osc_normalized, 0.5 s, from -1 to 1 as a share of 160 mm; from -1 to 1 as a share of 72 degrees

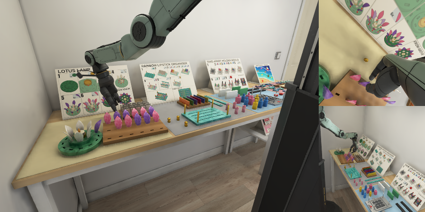R 614 -205 81, -58 40 -71, 32 -70 -64, 4, tips 20 40 149, 21 73 150, 8 53 89, -14 48 79. Base. Camera 209 425 357, 24 -90 -36, -97 -25 -2

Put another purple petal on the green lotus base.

[-0.047, 0.037, -0.064, 0.000, 0.000, 0.000, 0.92, 0.000, 0.000, 0.000, 0.000, 0.000, 0.000, 0.000, 0.000, 0.000, 0.000, 0.000, 0.000, 0.000, 0.000, 0.000]
